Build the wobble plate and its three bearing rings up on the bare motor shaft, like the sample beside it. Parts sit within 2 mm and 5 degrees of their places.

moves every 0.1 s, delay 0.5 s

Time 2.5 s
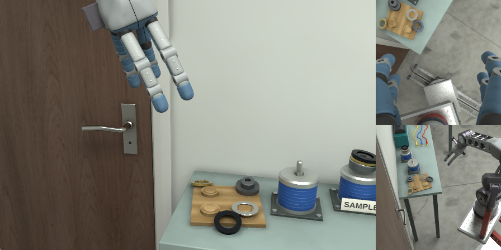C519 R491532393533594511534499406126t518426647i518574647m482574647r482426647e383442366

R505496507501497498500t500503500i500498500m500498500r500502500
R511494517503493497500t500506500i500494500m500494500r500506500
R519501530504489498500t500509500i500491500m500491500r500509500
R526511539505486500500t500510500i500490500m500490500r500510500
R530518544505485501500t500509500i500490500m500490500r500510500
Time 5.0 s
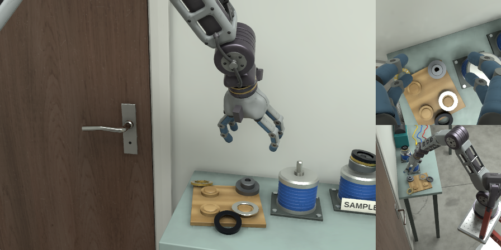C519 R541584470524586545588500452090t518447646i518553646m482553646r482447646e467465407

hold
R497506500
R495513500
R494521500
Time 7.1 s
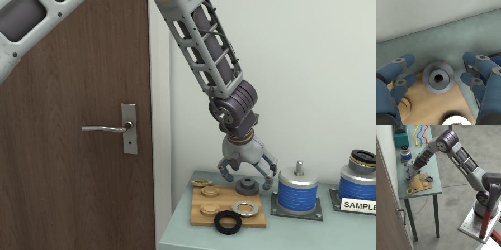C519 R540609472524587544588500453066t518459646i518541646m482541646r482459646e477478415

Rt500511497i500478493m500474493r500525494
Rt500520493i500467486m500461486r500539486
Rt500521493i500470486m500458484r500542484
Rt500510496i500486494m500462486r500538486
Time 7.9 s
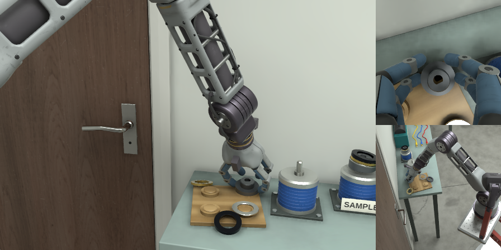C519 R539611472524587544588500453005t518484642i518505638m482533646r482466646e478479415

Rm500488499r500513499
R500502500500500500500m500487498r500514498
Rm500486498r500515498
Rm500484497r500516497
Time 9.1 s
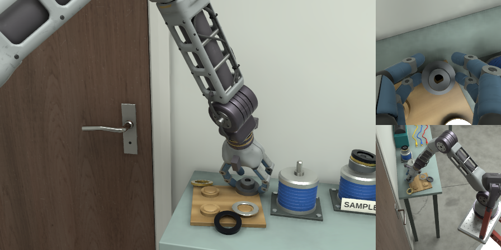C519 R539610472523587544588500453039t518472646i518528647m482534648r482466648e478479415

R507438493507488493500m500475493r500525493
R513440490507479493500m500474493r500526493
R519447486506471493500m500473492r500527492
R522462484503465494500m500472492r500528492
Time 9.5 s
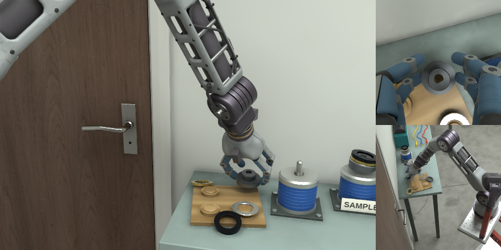C519 R540602472526585547589499454039t518472646i518528647m482534648r482466648e474474412

R522477483500462495500m500471491r500529491
R523492484496461497500m500470491r500530491
R523501485493461497500m500469490r500530490
R522511487490463498500m500468490r500531490
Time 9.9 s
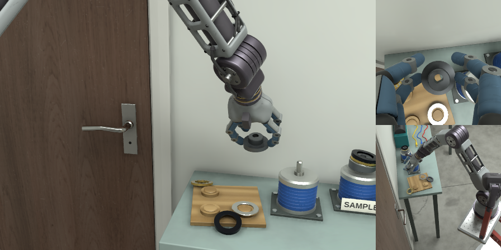C519 R544575469522576561597492476039t518472646i518528647m482534647r482466648e468462399

R520517488488465499500m500467489r500532489
R517523490487470500500r500533489
R514526493488476501500m500466488r500534488
R508523496492485501500m500465487
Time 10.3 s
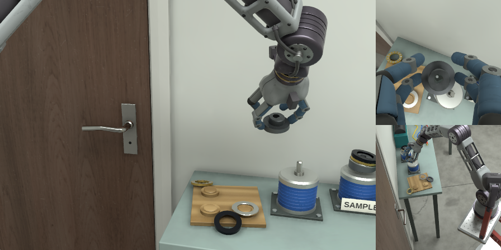C519 R551566463496576565597487522039t518472646i518528647m482534647r482466648e477469395

R505517498495492501500m500464487r500535487
R501508499m500463486r500536486
Rm500462486r500537486
Rm500462485r500538485
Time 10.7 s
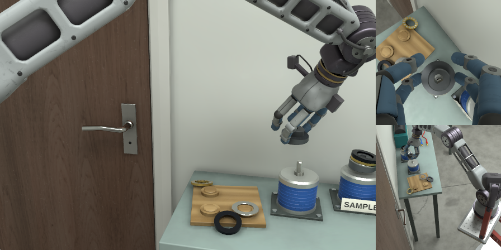C519 R559574456467586540571495571040t518472646i518528647m482534647r482467647e496495402

Rm500461485
Rm500460485r500539485
R502501501501501501500m500460484
R503503502502502503500m500459484r500540484
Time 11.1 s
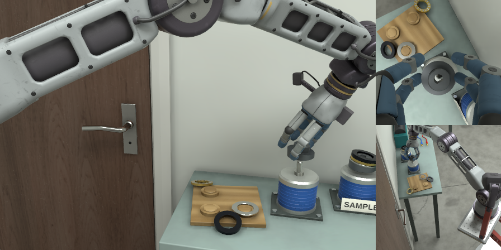C519 R561581455462587530563500578039t518472646i518528647m482534647r482467647e499502404

R503505502502503503500
R502504501502502502500m500458484r500541484
R500505500
R500506500
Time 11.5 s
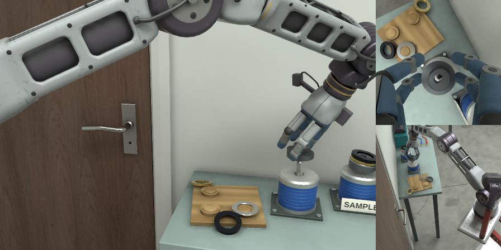C519 R561581455462587531563500578039t518472646i518528647m482533647r482467647e499502405

R500505500
R501505500
R501505500
R500506501
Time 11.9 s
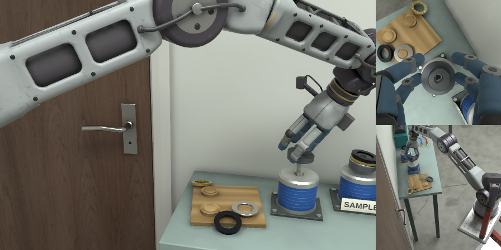C519 R562583456460585534565500576039t518472646i518528647m482533647r482467647e500505404

R500505500
R500506500
R501506500
R500506501
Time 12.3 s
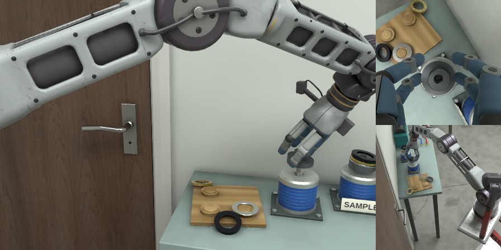C519 R562586456459585534565500576039t518472646i518528647m482533647r482467647e501507404

R500505500
R500504500
hold
hold
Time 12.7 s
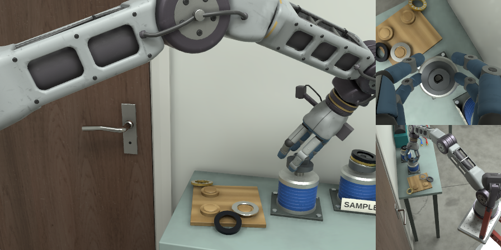C519 R562588456459585534565500576039t518472646i518528647m482533647r482467647e501507404

Rt500496500i500504500m500461485r500539485
R501499501t500493500i500507500m500465486r500536486
Rt500490500i500510500m500468488r500532488
Rt500489500i500511500m500473490r500528490
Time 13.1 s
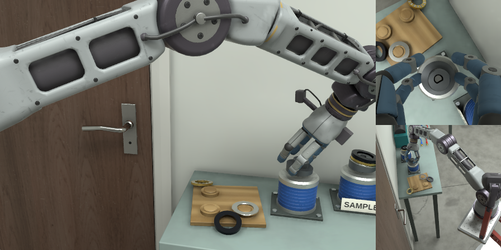C519 R562590456460585534565500576039t518472646i518528647m482533647r482467647e502508404

R500499500t500489500i500512500m500478492r500524492
Rt500489501i500512500m500484495r500519495
Rt500489500i500512500m500490497r500513497
Rt500492500i500509500m500494499r500509498
Rm500498500r500505499
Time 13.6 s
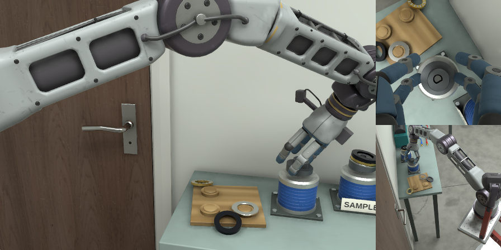C519 R562590456459585534565500576059t518462646i518537647m482533647r482466647e502509404

Rm500501500r500502499
Rm500504500r500499500
Rm500507500r500496500
Rm500512501r500493501
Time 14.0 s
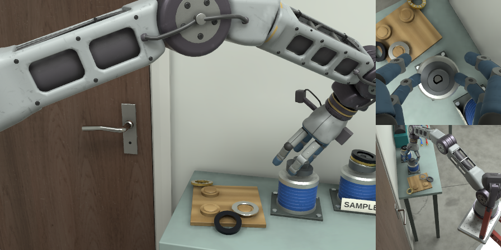C519 R562590456459585534565500576084t518450647i518549647m482534646r482465646e502509404

Rm500514501r500490501
Rm500511500r500488500
Rr500490500
Rm500503500
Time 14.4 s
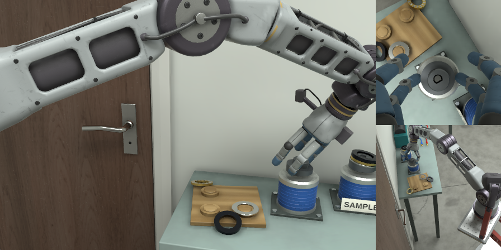C519 R562590456460585535565500576089t518447647i518553647m482536646r482463646e502509404

R500498500t500506500i500499500m500498500r500503500
R499488500499501499500t500508500i500496500m500496500r500504500
R498478499497505498500t500506500
R494469499492513497500i500496500m500496500r500504500
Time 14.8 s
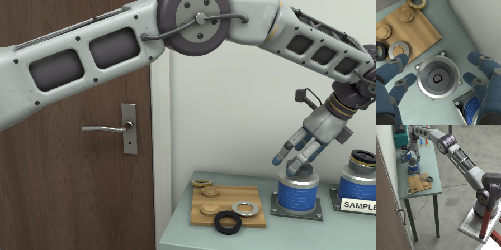C519 R562590456460585534565500576090t518447647i518553647m482551647r482451647e502509404

R490468498487522498500i500496500m500496500
R485474496484529498500i500496500
R483487494483533498500i500495500m500495500r500505500
R481495493483535498500t500511499i500482498m500482498r500518498
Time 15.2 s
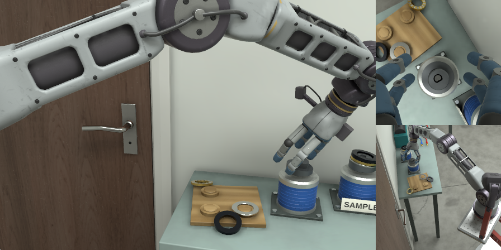C519 R562587456461585534566500575081t518453647i518551647m482549647r482452647e501507404

R480500492484536498500t500501500i500499500m500501500r500499500
R478505489486536497500m500505500
R476509488488536496500
R474514488489537496500i500504500
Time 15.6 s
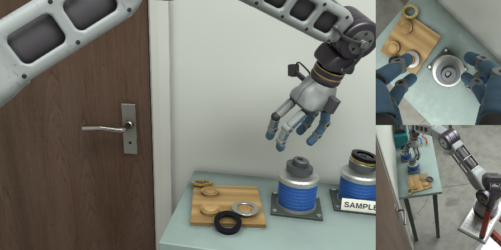C519 R558576455474592528587510548076t518454647i518546647m482545647r482455647e492490404

R473520488491537496500
R471529488492536496500
R472537488493533497500
R478540492494524499500
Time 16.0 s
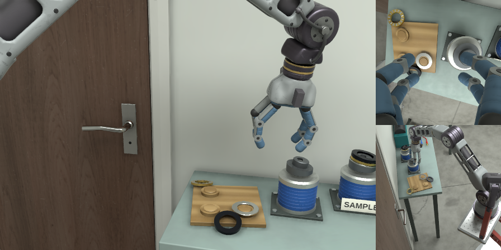C519 R548577450491598515599510490071t518456647i518543647m482544647r482456647e477472404

R487537495496515501500
R494529498497507502500
R498519499
R500509500
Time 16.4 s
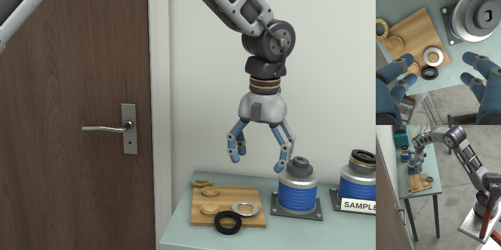C519 R537589444502600505582501443073t518455647i518545647m482545647r482455647e470467406

hold
hold
R500501500
R500508501t500504500i500496500m500496500r500503500
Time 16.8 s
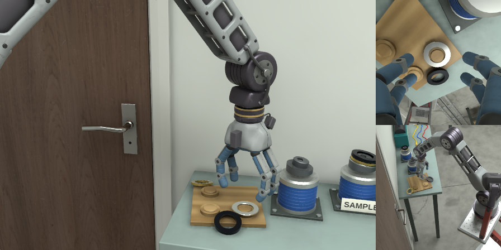C519 R533600443501600500573500432073t518455647i518545647m482545647r482455647e473470409

R500515503t500507500i500493500m500493500r500507500
R500519503t500510500i500490500m500490500r500510500
R500518502t500511500i500489500m500489500r500511500
R500515501t500511500i500488500m500488500r500512500
R501510501500501500500t500511500i500488500m500488500r500512500
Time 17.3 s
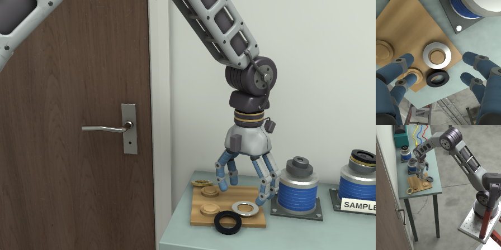C519 R533602443501600500573500432073t518456647i518545647m482545647r482455647e474472410

Rt500505500i500489500m500489500r500511500
Rt500505500i500495500m500495500r500506500
Rt500502499i500498499m500497499r500503499
Rt500506498i500491497m500491497r500510497
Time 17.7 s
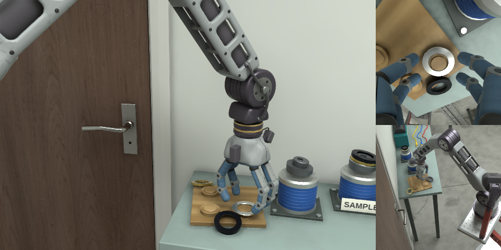C519 R533609444500600500573500432051t518467647i518534647m482534647r482466647e477477412

Rt500507498i500488497m500488497r500513496
Rt500507498i500487496m500487496r500514496
Rt500508498i500485496m500486496r500515496
Rt500509497i500484495m500484495r500516495
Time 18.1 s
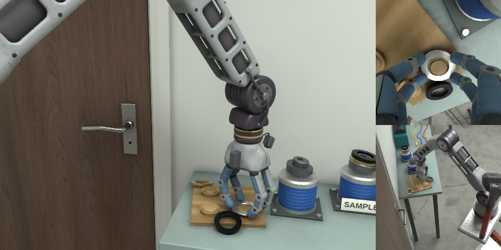C519 R533611444501600500573500431035t518475647i518526647m482526647r482473648e478477412

Rt500510497i500483495m500483495r500518495
Rt500511496i500481494m500482494r500519494
Rt500512496i500480493m500480493r500520493
Rt500513496i500479493m500479493r500522493
Rt500514495i500477492m500478492r500523492
hold
R499500500
R500492500501500499500
R501481500t500512496i500480493m500480493r500520493
R506468501502501498500t500510497i500483495m500484495r500517495
R511459503502503498500
R518455504501505499500
R524457506501506501500
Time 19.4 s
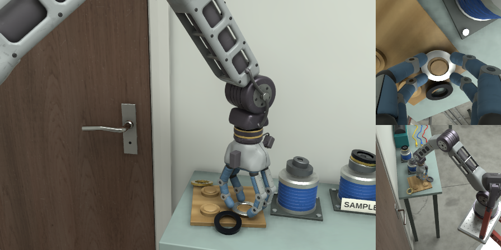C519 R533611444501600500573500431033t519477646i518526647m482526647r482474647e478477412

R532462509501508504500
R537466510500509506500
R542474512500509508500i500482494m500483494r500518494
R543481512500509509500i500483495m500484495r500517495
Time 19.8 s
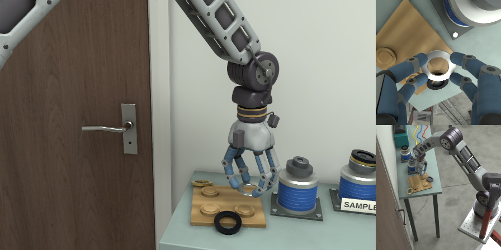C519 R536597445503600503571499429033t519476646i518526647m482526647r482474647e473471409

R540494512500508509500t500511497i500481494m500481494r500519494
R533505510499507508500t500513496i500479493m500479493r500521493
R520512506499504506500t500514495i500477492m500477492r500523492
R508513504
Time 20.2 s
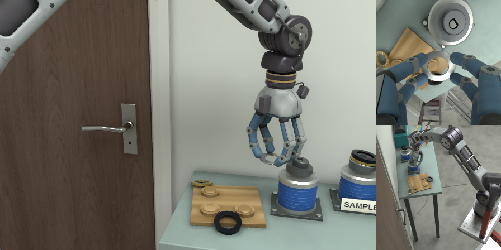C519 R550581448498600503562504422033t519476646i518526647m482526647r482474647e476472407

R501507502500500501500
R501504501t500510497i500483495m500484495r500517495
hold
hold
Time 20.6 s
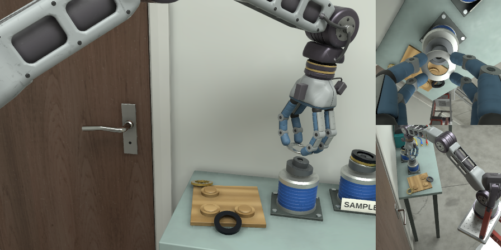C519 R565581453485599503552511415033t519476646i518525647m482526647r482474647e492495412

hold
R499502500500500499500
R499504500501501498500
R498506500501501497500
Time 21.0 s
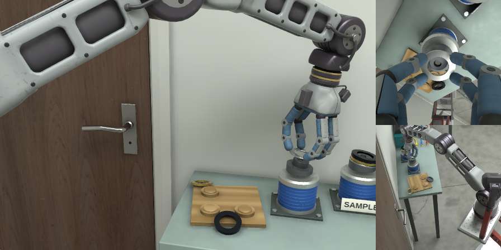C519 R566583453483599503552511415033t519476646i518526647m482526647r482474647e493497412

R499506500
R499506501
R500506500
R499506500
R499506500
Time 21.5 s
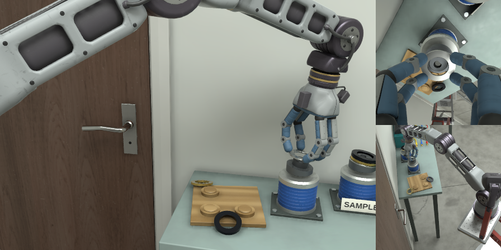C519 R565584453486599504551511415033t519476646i518526647m482526647r482474647e492496412

R499506501
R499506500
R499506500
R499504500
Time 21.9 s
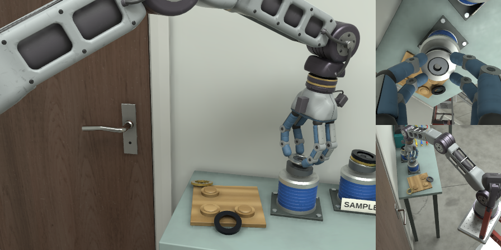C519 R565587453487599504551510415033t519476646i518526647m482526647r482474647e492495412

hold
Rt500511496i500481494m500481494r500519494
Rt500513496i500479493m500479493r500521493
Rt500514495i500477492m500477492r500523492
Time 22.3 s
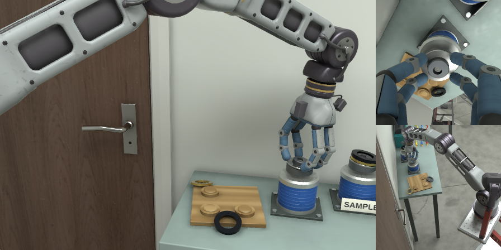C519 R565589454487599504551510415033t519476646i518526647m482526647r482474647e492496412

hold
Rt500511496i500480493m500481493r500520493
R500502500t500498499i500496498m500496498r500504498
Rt500483501i500514500m500513500r500486500
Rt500478501i500521500m500520500r500480500
Rt500480500i500521500m500523500r500478500
Rt500491500i500511500m500512500r500488500
Rm500504500r500496500
R498496501498499498500t500499500i500502500m500501500r500499500
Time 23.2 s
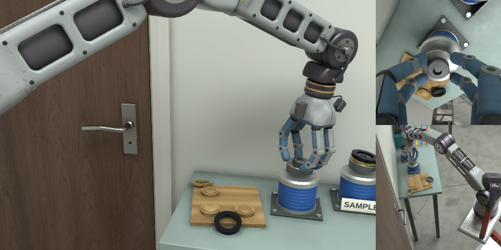C519 R565589454487599504551510415034t519476646i518525646m482526646r482473646e492496412

R495490503495499493500t500496500i500505500m500504500r500496500
R488487508491497486500t500493500i500507500m500506500r500494500
R481489512486494479500
R473494516484489474500
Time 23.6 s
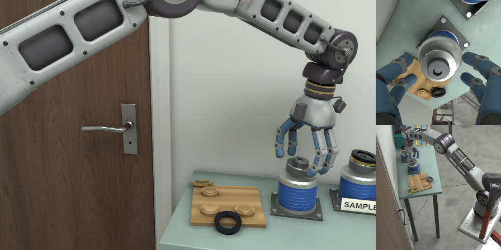C519 R565590454487599504551510415075t519454646i518545647m482547647r482454646e492496412

R468498517486483471500
R466501517492479472500
R467503517499477477500
R468505516504475483500
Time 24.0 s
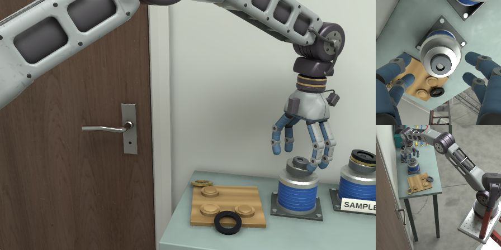C519 R563587455496600497554499416084t519450647i518550647m482550647r482450647e487490414

R465507517511472491500
R462509518515470499500
R470508513513477503500
R483506507508487503500
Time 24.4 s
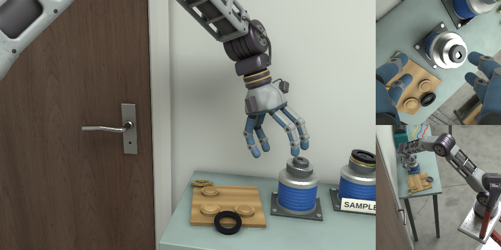C519 R552585461537592483563462432090t519447647i518553647m482553647r482447647e468474422

R492504504505493502500
R494503503504494502500
R494503503504495502500
R495502504504495501500
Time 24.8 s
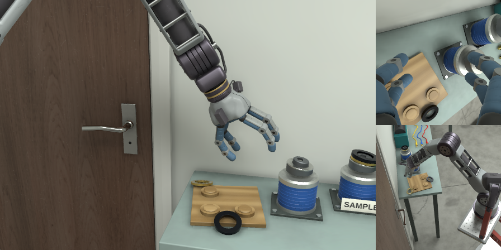C519 R538587469551585513579459454090t519447647i518553647m482553647r482447647e458464418

R494502504503495502500
R495502501
R498501500501499501500
R500501500
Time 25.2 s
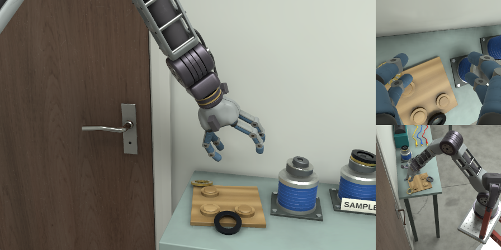C519 R532589472545585528586466462090t519447647i518553647m482553647r482447647e458463415

hold
hold
hold
R490498505500497500500
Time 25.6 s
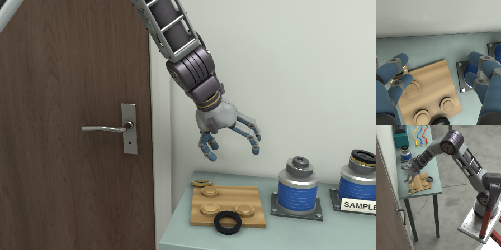C519 R529590474541585534589470466090t519447647i518553647m482553647r482447647e458462414

R480497511501494501500
R474498517505490503500
R476503520508487505500
R481506518511485506500
R487509514512485507500
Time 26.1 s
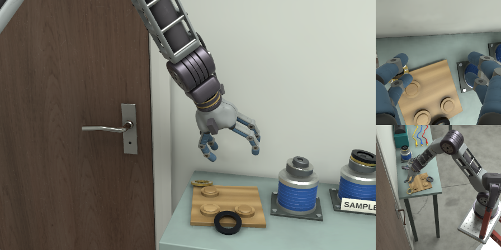C519 R529590474541585534589470467090t519447647i518553647m482553647r482447647e458462414

R491512508512486509500
R490516504511486510500
R489520498509488511500
R489522495507490511500
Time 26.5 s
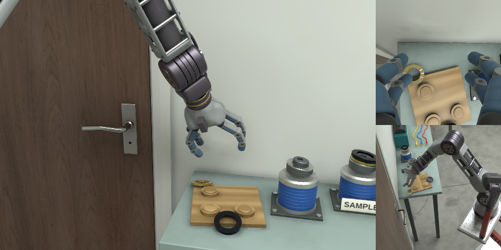C519 R519590481531583546595477479090t519447647i518553647m482553647r482447647e457462415

R493521495504494509500
R497518497501497506500
R499511499
hold
